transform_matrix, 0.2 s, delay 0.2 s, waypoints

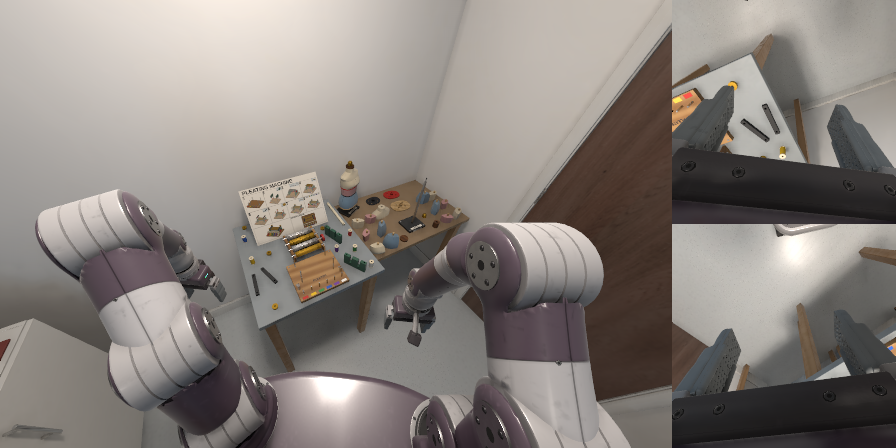R 304 -162 258, 0 0 -100, 0 100 0, 94. L 318 434 301, 1 0 -100, 0 100 0, 94. Base. Camera 15 12 919, 72 7 -69, 10 -100 0
right matrix: -1.000 0.000 0.004 0.304 0.000 1.000 -0.003 -0.162 -0.004 -0.003 -1.000 0.258; gripper: 0.094
left matrix: -1.000 0.001 0.005 0.318 0.001 1.000 -0.003 0.434 -0.005 -0.003 -1.000 0.301; gripper: 0.094
base: 0.000 0.000 0.000

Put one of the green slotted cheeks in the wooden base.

right matrix: -1.000 0.000 0.000 0.307 0.000 1.000 -0.001 -0.163 0.000 -0.001 -1.000 0.257
left matrix: -1.000 0.001 0.000 0.321 0.001 1.000 -0.001 0.433 0.000 -0.001 -1.000 0.300
base: 0.034 -0.013 0.067
